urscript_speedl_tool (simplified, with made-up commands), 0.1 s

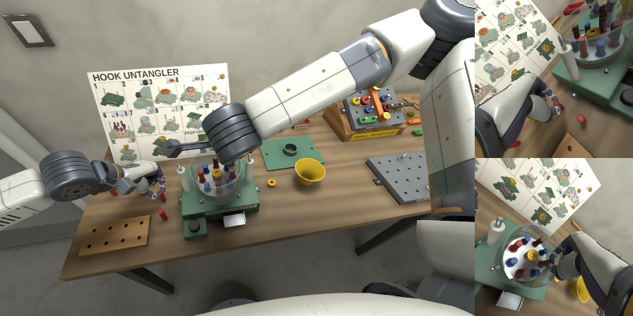R -15 383 316, 10 99 1, -12 0 99, 1, tips 15 35 124, 17 57 125, 6 44 67, -10 40 59, -21 39 54. L -220 468 286, 17 98 -6, -34 0 -94, 1, tips 15 -34 124, 16 -57 125, 6 -43 69, -10 -40 61, -21 -40 55. Base. Head -10 49. Camera 523, 0 75 66, 100 0 0

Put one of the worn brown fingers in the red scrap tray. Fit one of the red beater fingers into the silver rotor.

right: speedl(in_tool([-0.026, 0.035, -0.163, -0.01, 0.15, 0.09]), a=5)
right: rq_move(254)
right: set_thumb([0.000, 0.000, 0.000])
right: set_index([0.000, 0.000, 0.000])
right: set_middle([0.000, 0.001, -0.013])
right: set_ring([0.001, 0.008, -0.011])
right: set_little([-0.004, 0.010, -0.009])
left: speedl(in_tool([0.035, -0.016, -0.135, 0.03, 0.00, -0.17]), a=5)
left: rq_move(255)
left: set_thumb([0.000, 0.000, 0.000])
left: set_index([0.000, 0.000, 0.000])
left: set_middle([0.000, 0.000, 0.000])
left: set_ring([0.000, 0.000, 0.000])
left: set_little([-0.005, 0.002, -0.014])
set_base([0.000, 0.000, 0.00])
set_head([0.00, 0.00])
